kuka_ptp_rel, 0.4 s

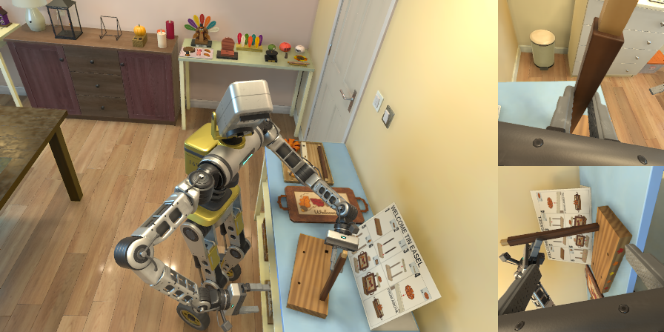R joints 82 94 -136 112 47 36 -85, 367 -318 159, 75 62 -23, -10 -24 -97, 110. L joints 54 5 -47 70 -104 57 -40, 557 -120 239, 20 -84 -50, -97 -24 0, 19. Torso joints 469. Base. Camera 498 -866 1233, -30 69 -66, 88 47 10

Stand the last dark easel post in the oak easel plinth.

R: PTP_REL {A1 0.00, A2 -0.09, A3 -0.01, A4 -0.09, A5 0.05, A6 0.03, A7 0.03}
L: PTP_REL {A1 -0.27, A2 -0.20, A3 0.04, A4 -0.40, A5 0.15, A6 -0.44, A7 -0.55}
L: GRIP(31.1)
